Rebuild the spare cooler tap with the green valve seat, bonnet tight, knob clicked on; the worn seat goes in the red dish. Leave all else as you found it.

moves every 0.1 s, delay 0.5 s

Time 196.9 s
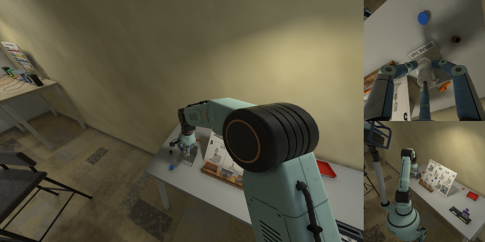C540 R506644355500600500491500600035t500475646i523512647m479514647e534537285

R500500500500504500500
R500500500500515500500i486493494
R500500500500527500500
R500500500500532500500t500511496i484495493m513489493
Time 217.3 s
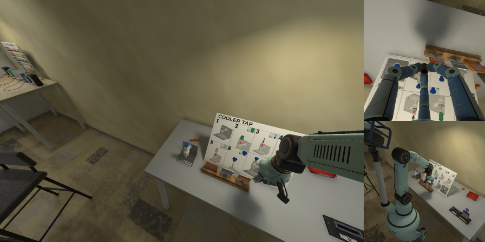C540 R586628308508599515427495569013t500486646i512507646m486507646e555511237

R556502503502509499500
R556504505502508499500
R556504506502508498500
R555505508502508498500
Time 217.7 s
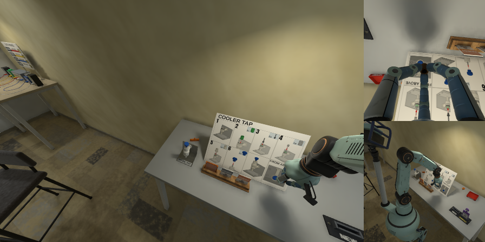C540 R610628307511598517436494577013t500486646i512507646m486507646e561513243

R555506509502508499500
R554506511502508499500
R554507514502509498500
R552508517502508498500
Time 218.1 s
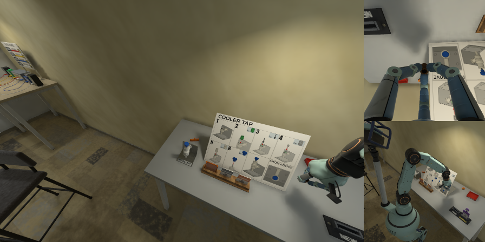C540 R634630309514597519446492584013t500486646i512507646m486507646e573517251

R551510520502508499500
R549511524503508499500
R547513527503508499500
R541514531503508498500
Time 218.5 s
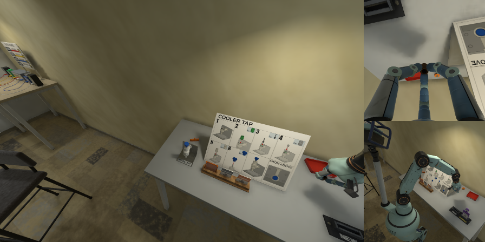C540 R658632312517597519457490589013t500486646i512507646m486507646e587525258

R534514533502507498500
R525513532502506499500
R517513529502505499500
R510513519502503499500
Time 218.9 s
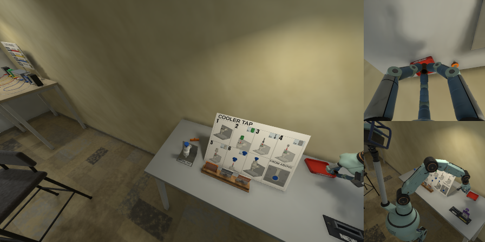C540 R680636321520596519468488594013t500486646i512507646m486507646e602538265

R504512509
R501507504501501499500
hold
hold
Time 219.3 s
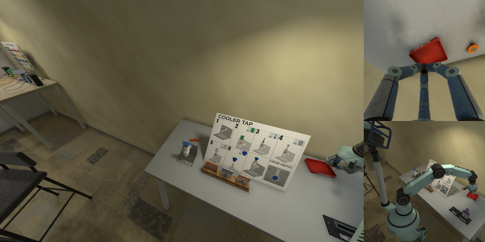C540 R695642334523595519478485597013t500486646i512507646m486507646e613555273

R500500500
hold
hold
hold
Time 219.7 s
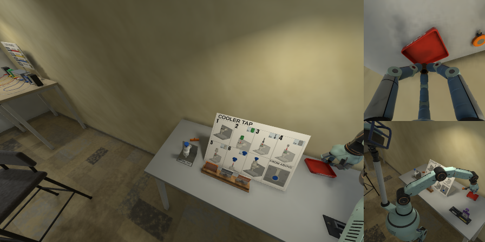C540 R697646340524595520481484597013t500486646i512507646m486507646e616563276

hold
R500510497
R500519495
R500522497
R500522499
R500519499
R500512500
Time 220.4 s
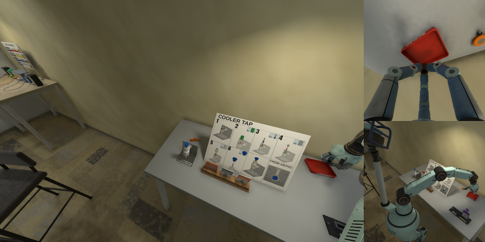C540 R697646340524595520482484597013t500486646i512507646m486507646e616562276

R500506500
hold
hold
hold
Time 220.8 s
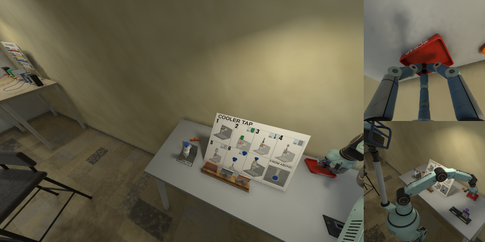C540 R697655339524595520482484597013t500486646i512507646m486507646e617565277

Rt500503499i495497498m505497498
Rt500499500i499500500m501500500
Rt500498500i502501500m498501500
Rt500496500i504502500m496502500
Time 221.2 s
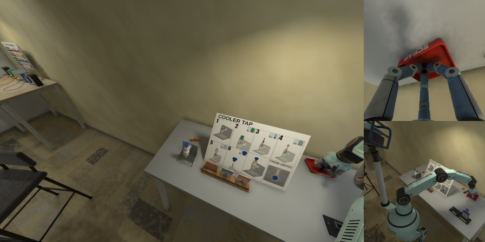C540 R697659339524595520481484597013t500486646i512507646m486507646e618567277

Rt500496500m496502500
Ri504502500
Rt500497500i503502500
Ri503502500m499501500
Rt500498500
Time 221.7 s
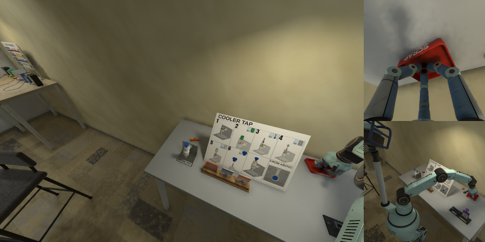C540 R697659339524595520481484597015t500484646i513507647m485508646e618567277

hold
hold
hold
R500489500t500489500i510506500m490506500
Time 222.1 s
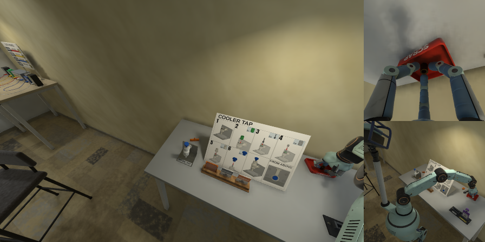C540 R697659339524595520481484597024t500480646i517510646m482510646e618567277

R499478499
R495470496
R489466492
R482465487
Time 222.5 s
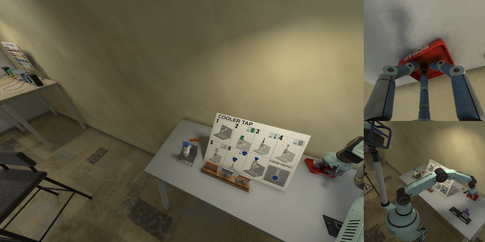C540 R697659339524595520481484597027t500478646i519511646m481510646e618567277

R478468483
R478473483
R481479486
R486484490
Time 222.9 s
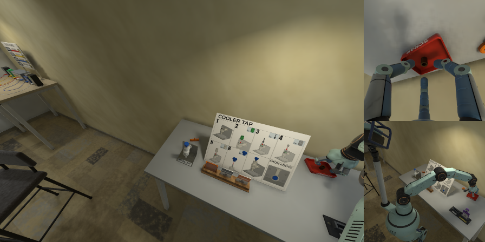C540 R696651338524595520481484597047t500468646i527516646m473515646e616562276

R491488493
R495494496
hold
hold
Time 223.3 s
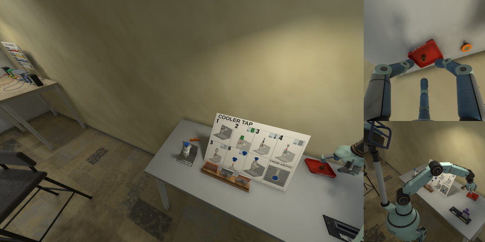C540 R688636331525595521481484597050t500468646i529517646m471516646e607545270

hold
hold
hold
hold
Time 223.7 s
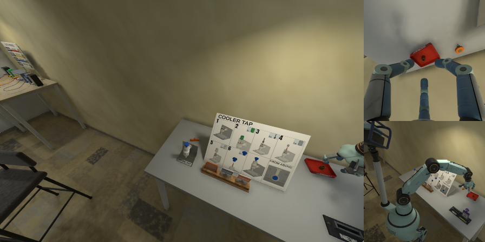C540 R683631328525595521481484597050t500468646i529517646m471516646e603539267

hold
hold
hold
hold
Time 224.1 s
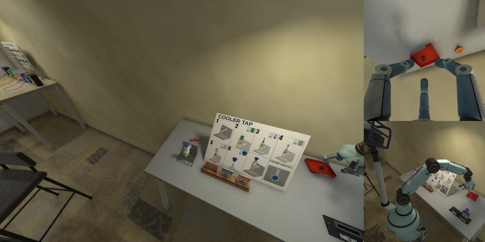C540 R683631328524595520481484597050t500468646i529517646m471516646e602540267

hold
hold
hold
hold
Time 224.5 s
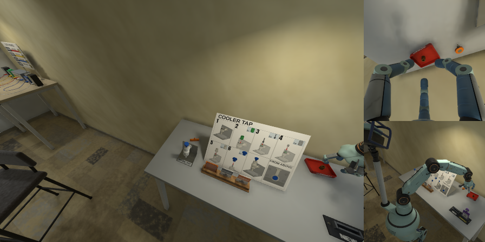C540 R683631328524595520481484597050t500468646i529517646m471516646e603540267

hold
hold
hold
hold
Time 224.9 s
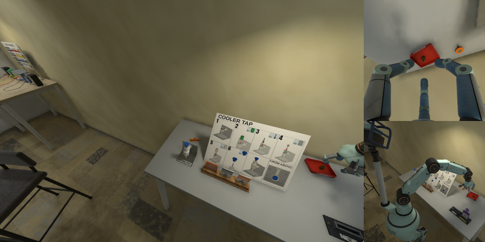C540 R683631328524595520481484597050t500468646i529517646m471516646e603540267

done
